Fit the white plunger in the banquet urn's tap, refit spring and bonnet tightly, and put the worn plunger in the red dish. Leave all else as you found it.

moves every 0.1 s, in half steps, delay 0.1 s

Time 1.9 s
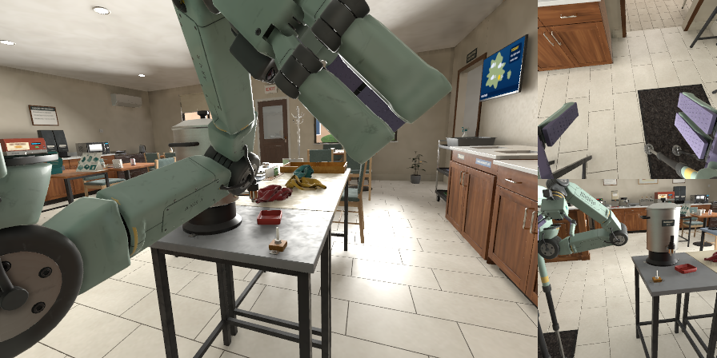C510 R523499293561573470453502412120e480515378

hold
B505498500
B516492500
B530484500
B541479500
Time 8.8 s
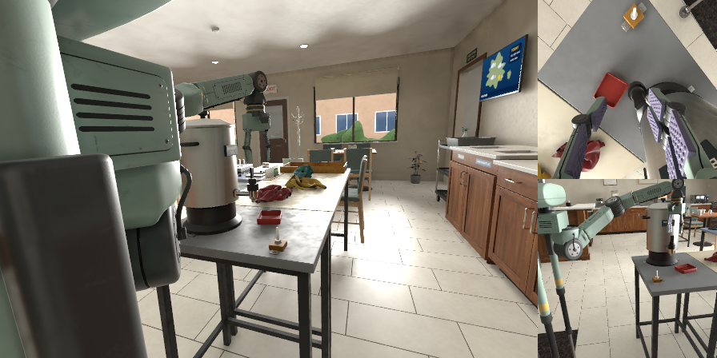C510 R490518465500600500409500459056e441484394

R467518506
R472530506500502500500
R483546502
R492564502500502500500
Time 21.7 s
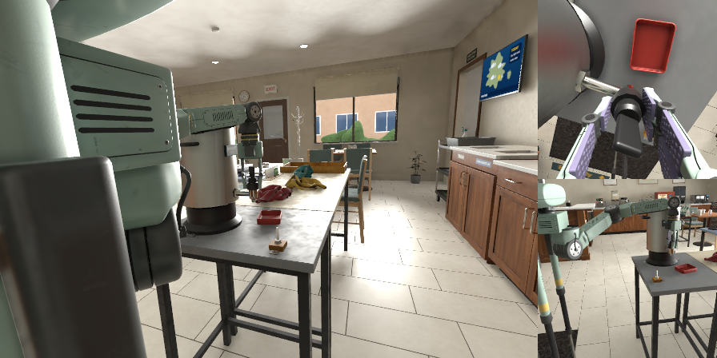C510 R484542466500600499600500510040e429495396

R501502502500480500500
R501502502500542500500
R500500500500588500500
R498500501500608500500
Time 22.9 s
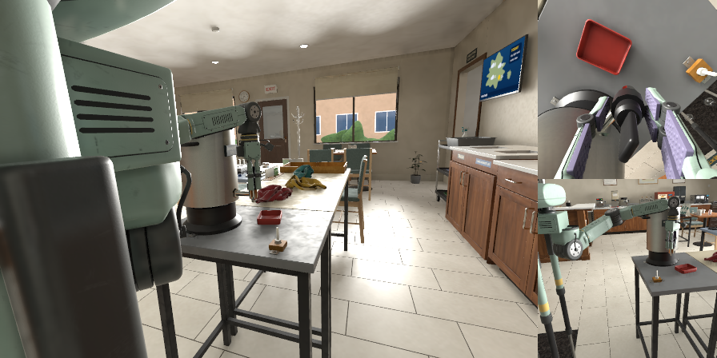C510 R484542467500600500520500402048e428500398

R502500499500614500500
R500500500500612500500
R500500500500614500500
R500500500500614500500
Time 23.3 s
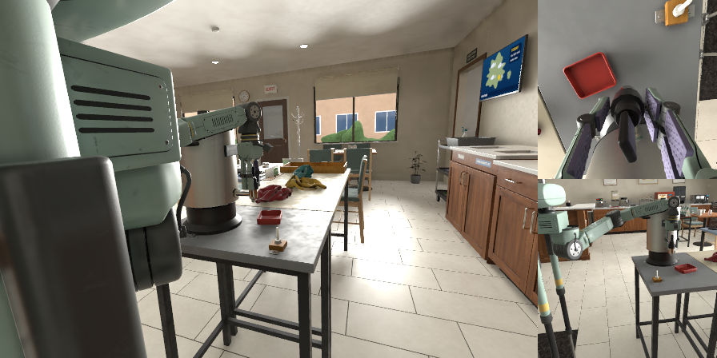C510 R484542466500600500441500419048e428503398

R500500500500616500500
R500500500500614500500
R500500500500612500500
R500502500500610500500
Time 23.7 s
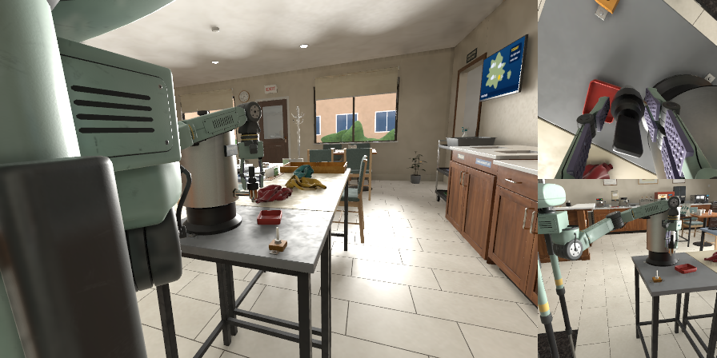C510 R484542466500600500401500490048e428505399

R500502500502606499486
R500500500502570499500
hold
hold
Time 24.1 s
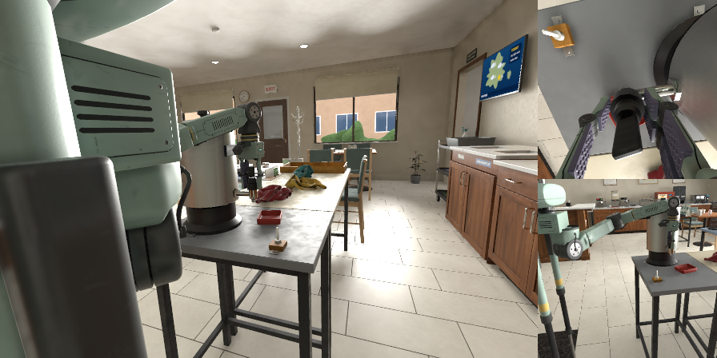C510 R484542466501600500417501555041e428506400

hold
R498500501501454502500
R498500501499408503500
R498500501498386501490
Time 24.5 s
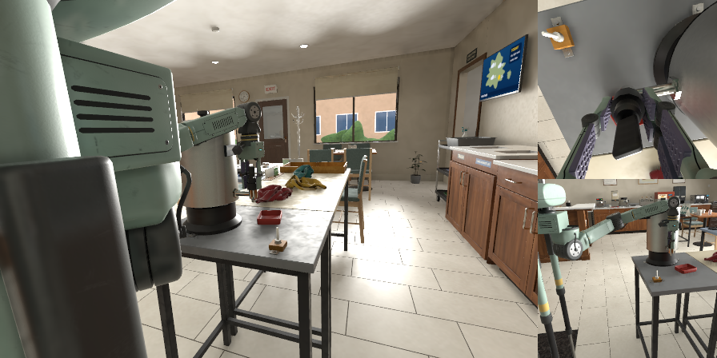C510 R484542466500600500412500547040e428506399

R500500500500388500500
R500500500500388500500
R500500500500388500500
R500500500500388500500
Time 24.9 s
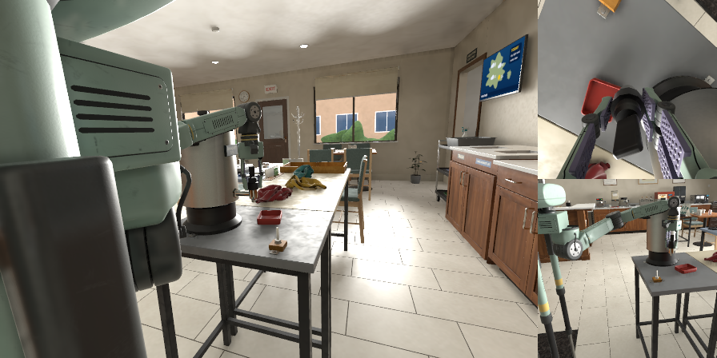C510 R484542467500600500406500466040e428504399

R500500500500386500500
R500500500500386500500
R500500500500386500500
R500500500500388500500
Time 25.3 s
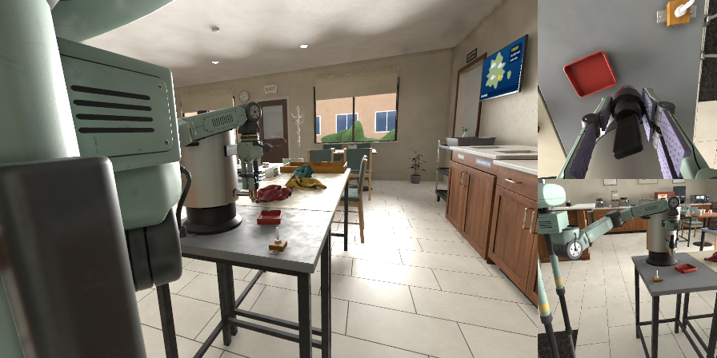C510 R484542467500600500461500408040e428502398

R503500501500388500500
R503500501500388500500
R503500501500384500500
R501500502499386498500
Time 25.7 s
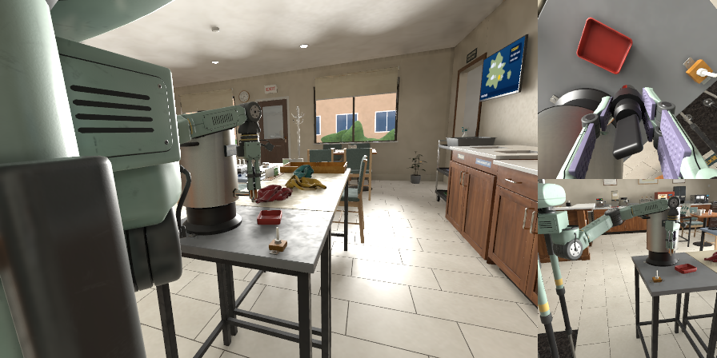C510 R484542466500600500541500409040e428499397

R501500502499386498500
R501500502500386500500
R501500502500388500500
R502500504500386500500
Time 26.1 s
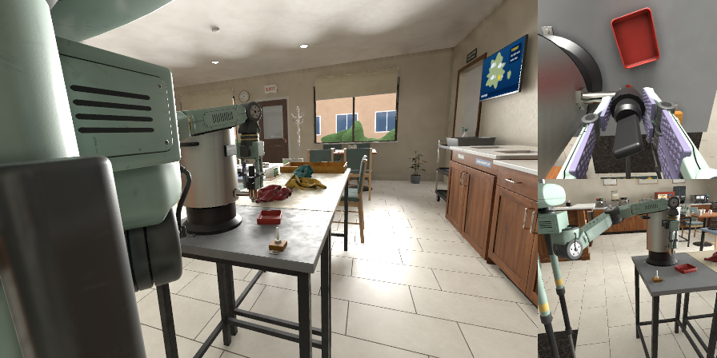C510 R484542466500600500595500469040e429496396

R502500504500392500510
R502500504502432499509
R501500502500482500500
R499500498500544500500
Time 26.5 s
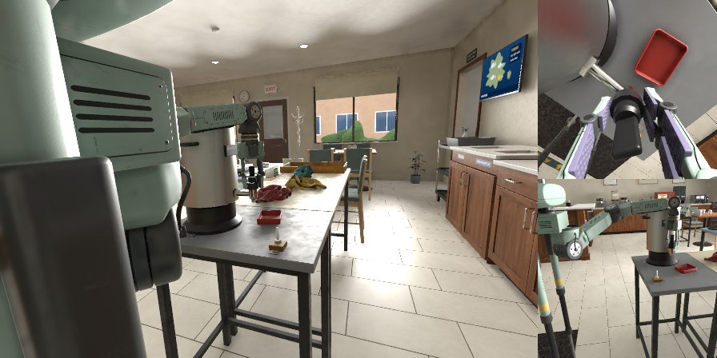C510 R484542467500600500593500537046e429494396

R500500500500594500500
R500500500500618500500
R500500500500620500500
R500500500500620500500
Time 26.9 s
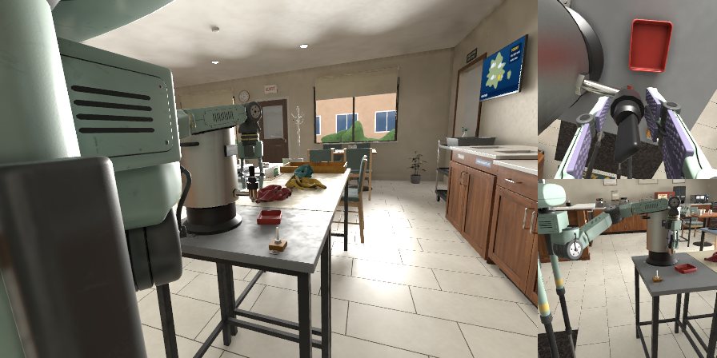C510 R484542467500600500599500483049e429496396

R500500500500622500500
R500500500502618499500
R500502500500620500500
R500500500500620500500
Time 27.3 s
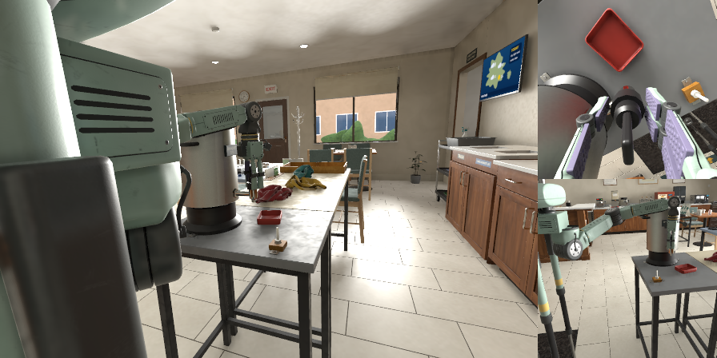C510 R484542467500600500549500413049e428499397

R502500499500624500500
R500500500500620500500
R498500501500622500500
R500500500500620500500
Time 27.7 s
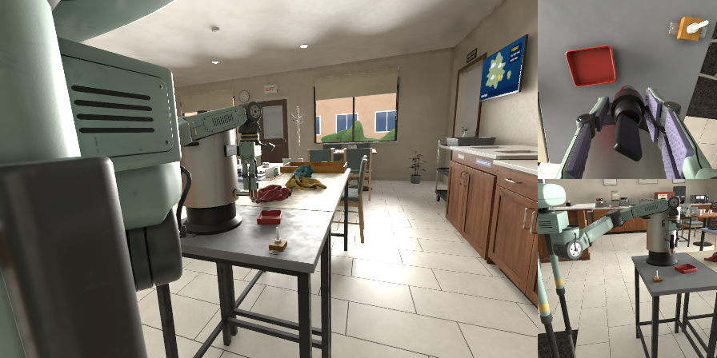C510 R484542467500600500464500407049e428502398

R500500500500620500500
R500500500500620500500
R500500500500622500500
R500500500500624500500
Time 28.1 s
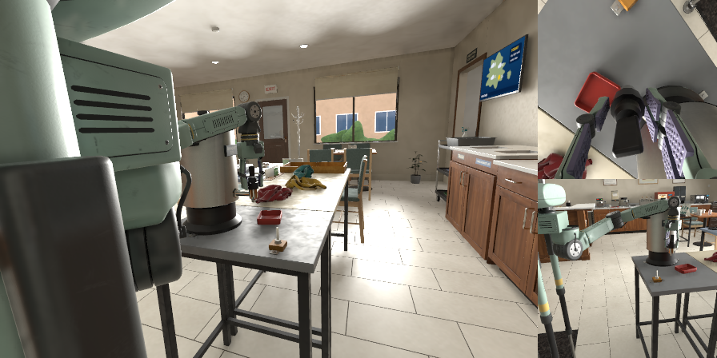C510 R484542467500600500405500468049e428504399

R500502500500612500460
R500500500500572500460
R500500500500520500460
R500498500500456500460
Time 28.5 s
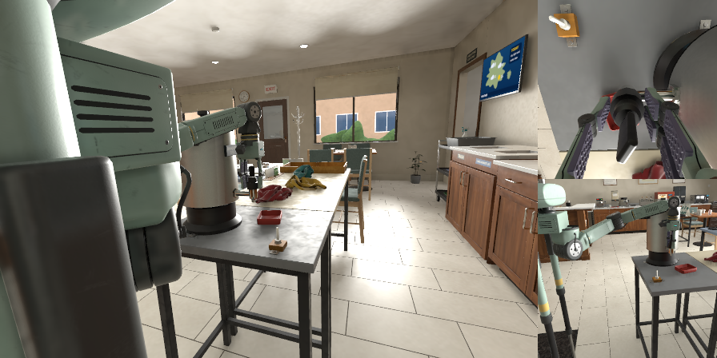C510 R484542467500600500409500542043e429506400

R500498500500406500490
R500498500500384500490
R500498500500380500490
R500498500500380500500
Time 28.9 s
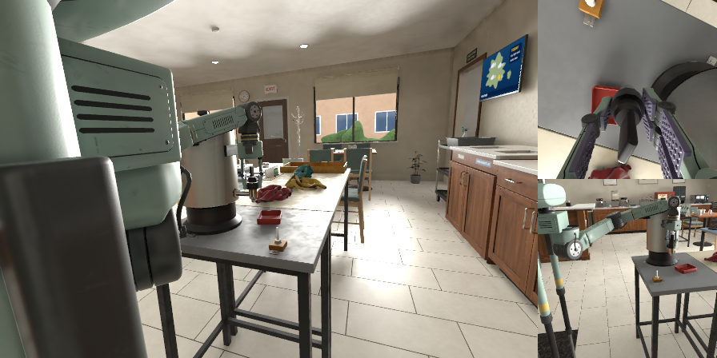C510 R484542467500600500401500488040e428505399

R500498500500376500500
R500498500500378500500
R500498500500380500500
R500498500498378501500
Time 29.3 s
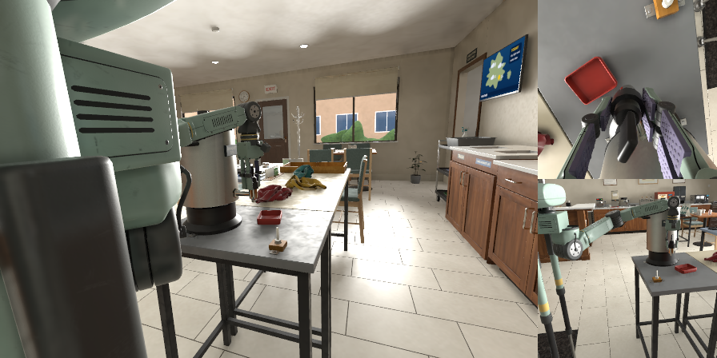C510 R484542467500600500446500416040e428502398

R501496502498380501500
R501496502500380500500
R501496502500378500500
R501496502500376500500
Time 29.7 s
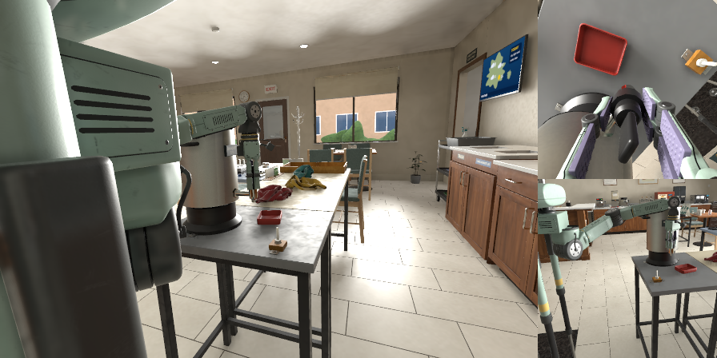C510 R484542466500600500530500405040e429500398

R501496502502380499500
R501496502502380499500
R501496502502378499500
R501496502500380500500
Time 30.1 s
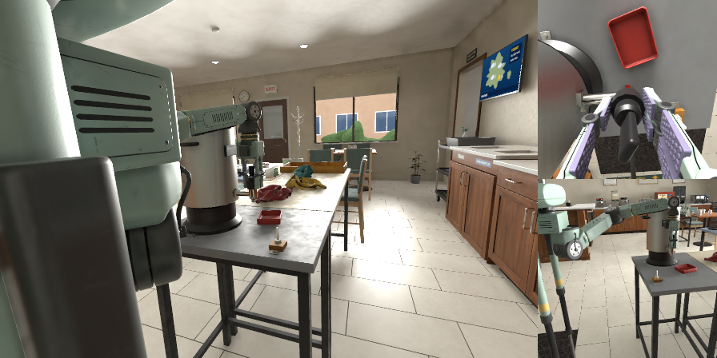C510 R484541466500600500594500465040e429497397

R501496502500388500500
R501496502501428502500
R501498502501470502500
hold
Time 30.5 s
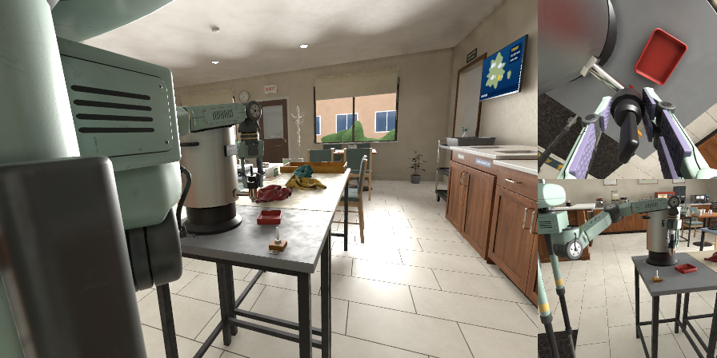C510 R484541466500600500593500537040e430493395

hold
R501478502
R501454502
R504438498
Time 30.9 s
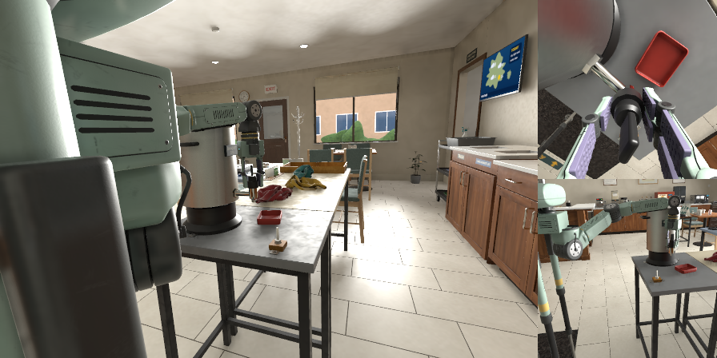C510 R484540467500600500592500540040e430493395

R510442493500502500500
R532474480500504500500
R553514467500508500500
R554560466500510500500
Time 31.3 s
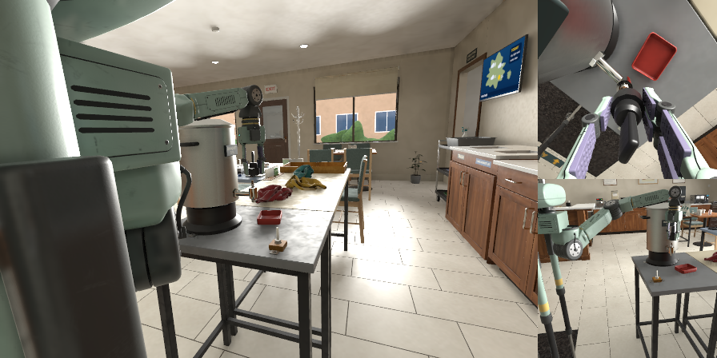C510 R487529465500600500592500538040e434488394

R544584472500510500500
R539596475499508498500
R541598475499508498500
R541594475500510500500
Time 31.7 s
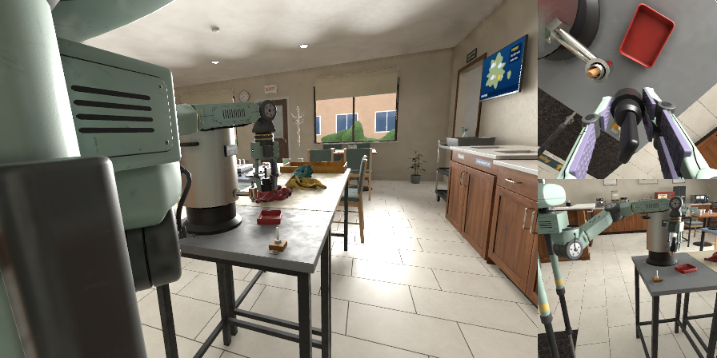C510 R497545458499600500595500532040e432493396

R539594475500510500500
R535592477500508500500
R531586481499508498500
R521564489
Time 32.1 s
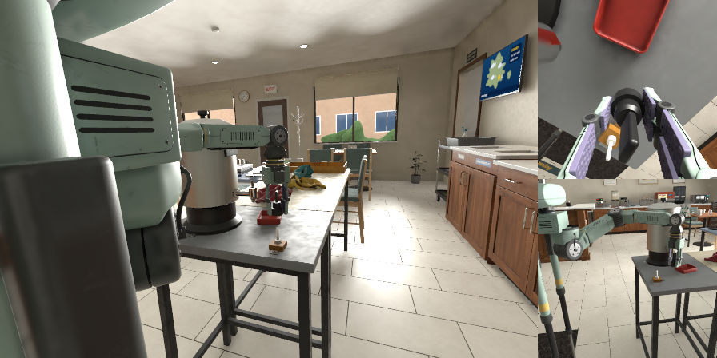C510 R505565453499600500597501525040e433501400

R507542496500504500500
R501522497
hold
hold
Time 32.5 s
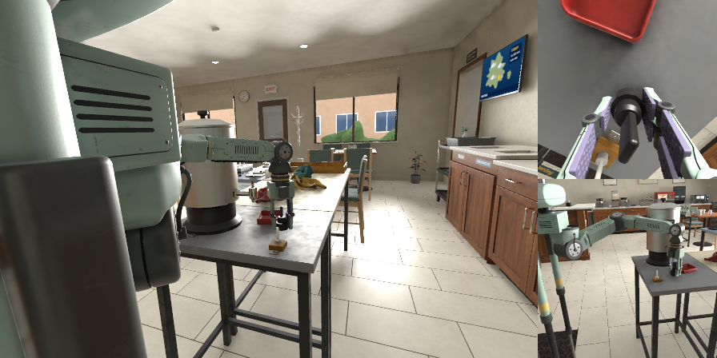C510 R508575451499600500598501522040e434506401

hold
hold
R500508500
R500516500
R500518500
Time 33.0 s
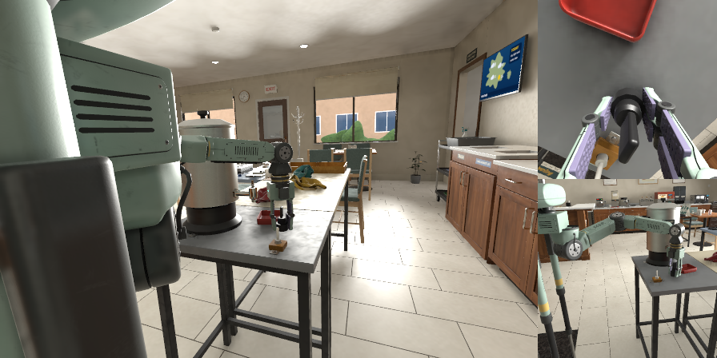C510 R508576451499600500597501522040e434506401

R500512500
R500510500
R500508500
R500506500
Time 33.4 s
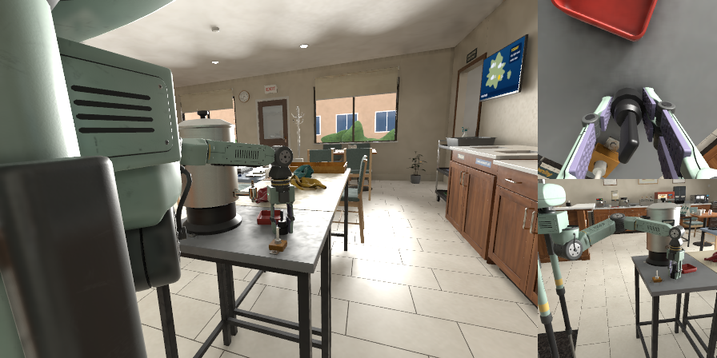C510 R508579451499600500597501522040e434507402

hold
hold
R499502498500500500514
hold
R500502500
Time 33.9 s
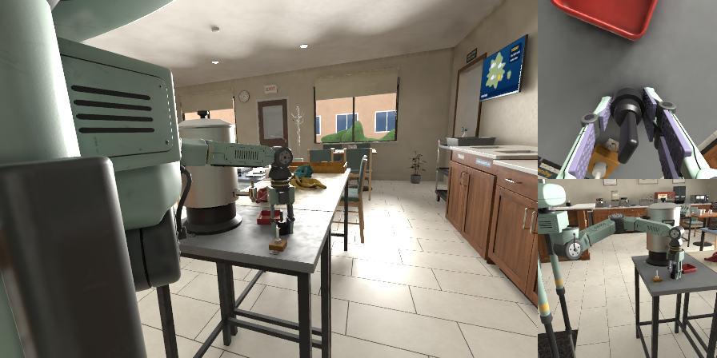C510 R508579451500600500597500522044e433508402

hold
hold
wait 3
R500478500
R500456500
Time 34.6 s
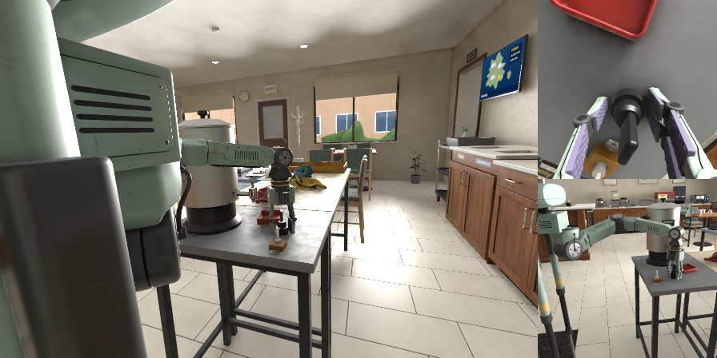C510 R508580451500600500597500522054e433508402

R500440500
R500434500
R498434501
R495432503500500500468
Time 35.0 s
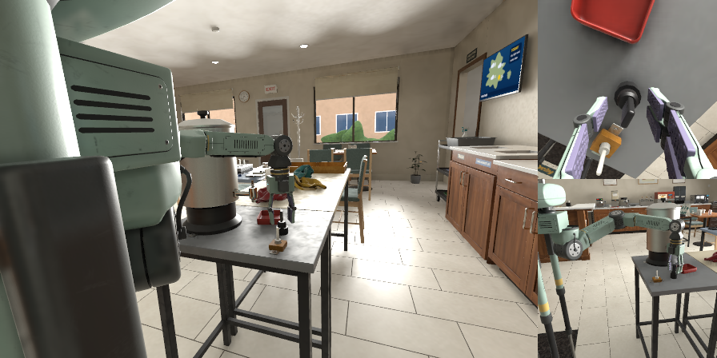C510 R508568451500600500597500522054e434502400

R484430509
R473426517
R459422525500502500500
R450418529
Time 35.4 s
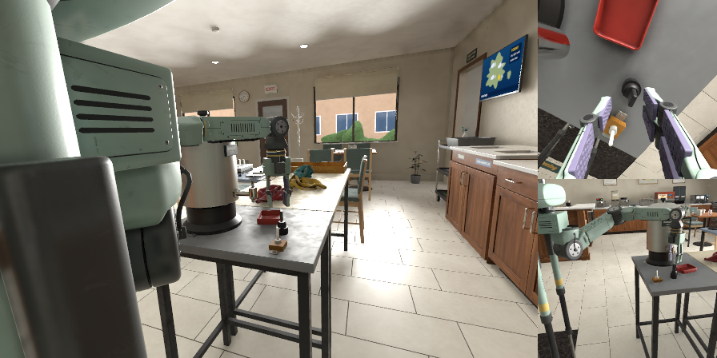C510 R505553453500600500597500522039e433496398

R444418530500502500500
R444420530500502500500
R443434533
R443450533500502500500
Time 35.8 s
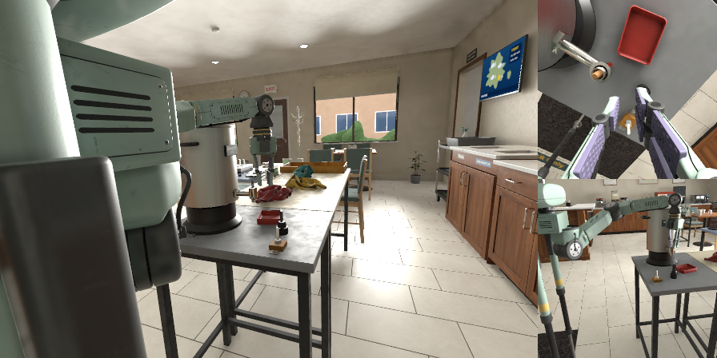C510 R494536459500600500598500521022e432490395

R456480524
R475506513
R490512507499502503500
hold
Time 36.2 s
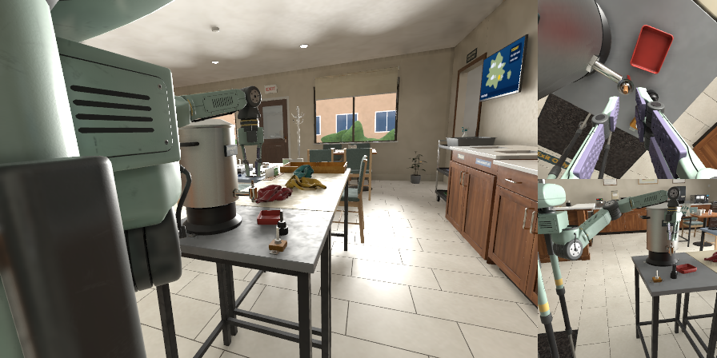C510 R485530465501600500598499520022e431489394

hold
hold
R500514500
R500526500
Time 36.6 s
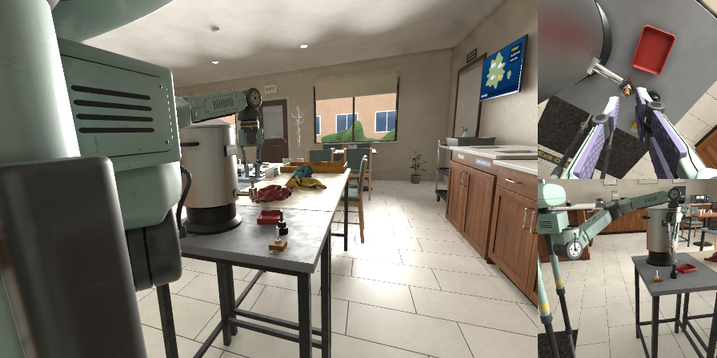C510 R484531465500600500598500519022e432490394

R500530500
R500526500
hold
hold
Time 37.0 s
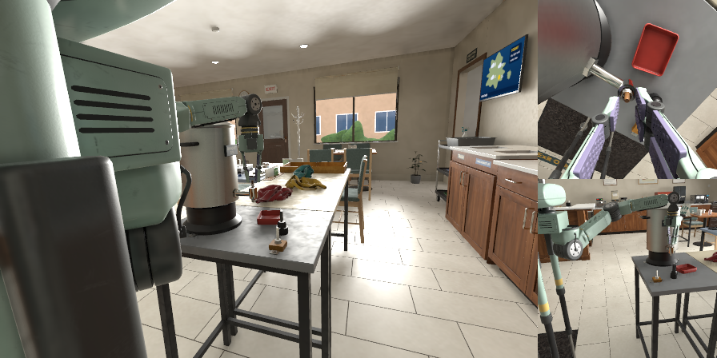C510 R484537465500600500598500519022e430492395

R500500500
R500500500502500499478
hold
hold
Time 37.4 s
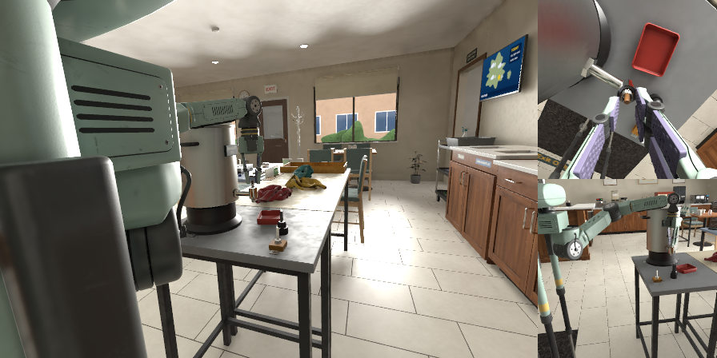C510 R484537465500600500598500519020e429492395

hold
hold
hold
hold
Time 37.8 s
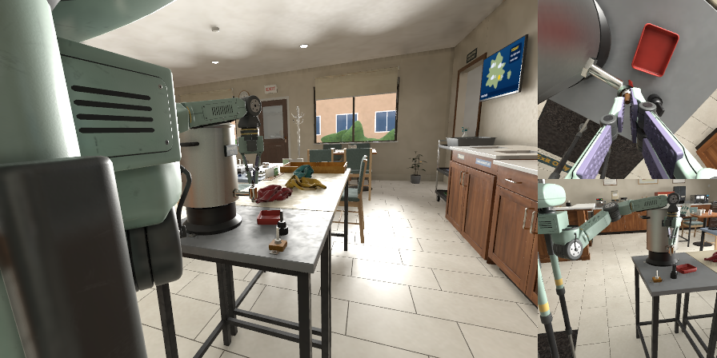C510 R484537465500600500598500519007e429492395

hold
hold
hold
R500476500
R500452500
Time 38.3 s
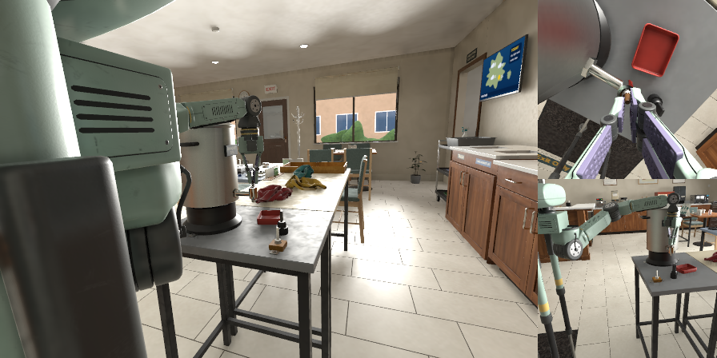C510 R484537465500600500598500519006e429492395

R500434496
R502438487
R504472466
R506518444
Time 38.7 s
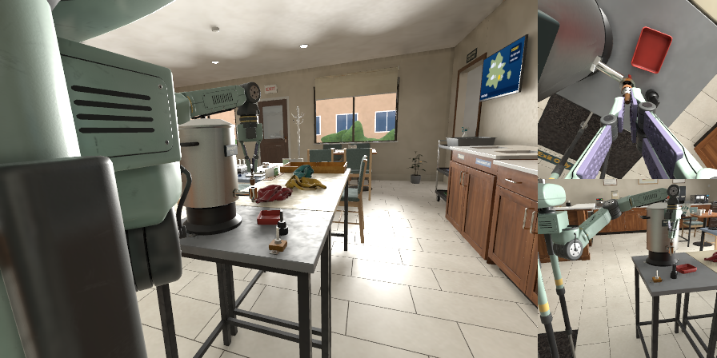C510 R484525464500600501598500519006e432487393

R506564440e443516487
R507590446e442552502
R507604453e448562505
R507608453e455554501
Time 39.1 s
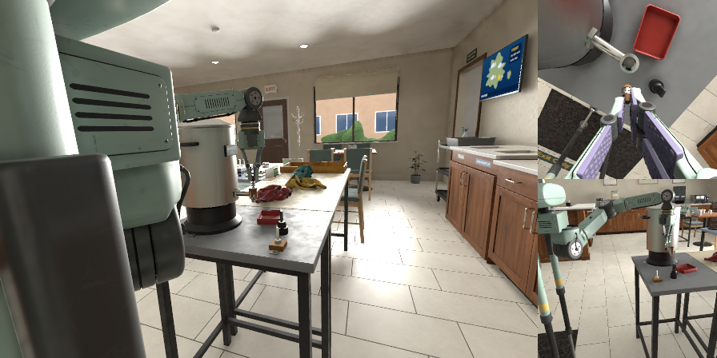C510 R486535452500600501598500519006e421490391

R506600456
R504592461
R503574476
R501548490
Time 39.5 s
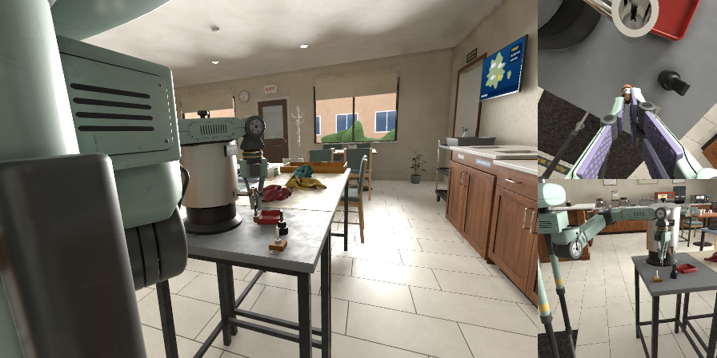C510 R487557443500600501598500519006e413500390

R500524496
hold
hold
hold
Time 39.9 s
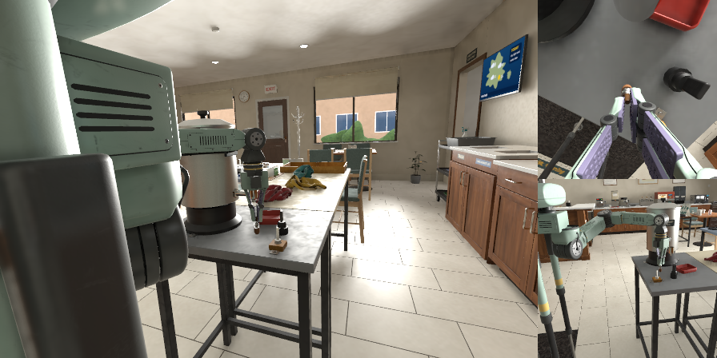C510 R487564442500600501598500519006e412503391

R500510500
R500520500
R500522500
R500516500
hold
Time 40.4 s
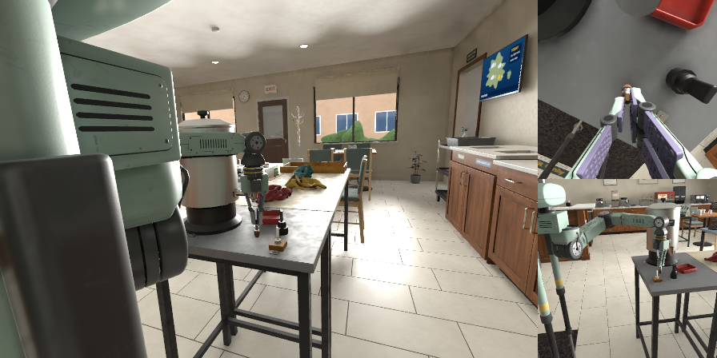C510 R487567442500600500598500519006e412504391

R500502500
hold
hold
R500502500500500500515
hold
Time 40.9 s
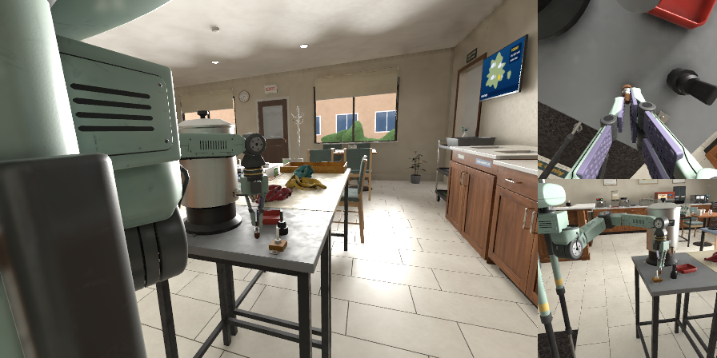C510 R487568442500600501598500519006e412504391

hold
hold
hold
hold
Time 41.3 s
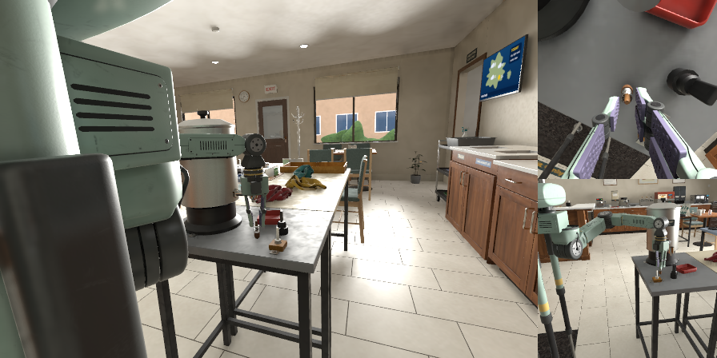C510 R487568442500600501598500519022e412505391

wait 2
R502478499503502501500
R506456494507508501503
R515446481522520502500
R522452470534534504500e479468473
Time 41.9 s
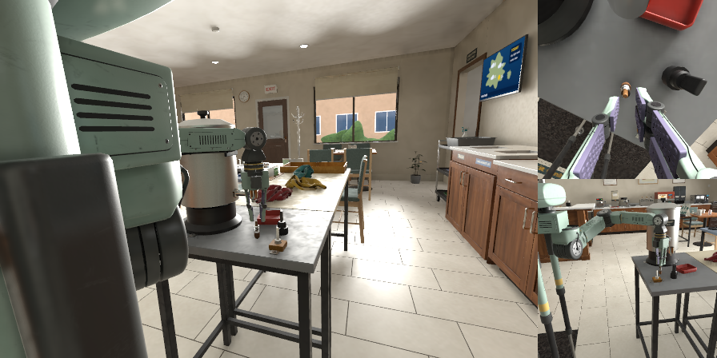C510 R488562441500600505599499515024e412502390

R530462463542542502500e468502479
R535472460546544498500e458518477
R537486459548546492500
R538496457547546490500
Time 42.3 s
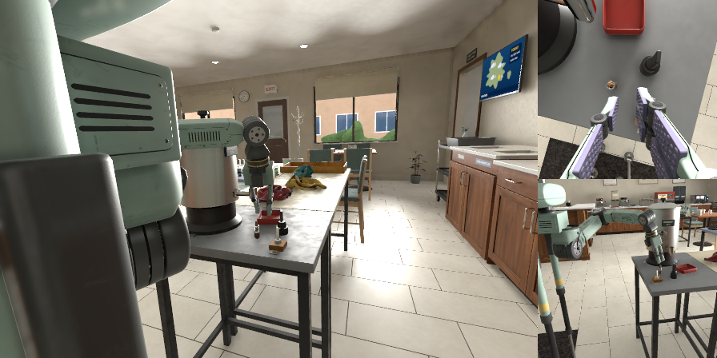C510 R495554433506593536599500484025e406500385

R538506457544546485500
R534514461539542484500
R523522472529532487500
R512524484518520490500
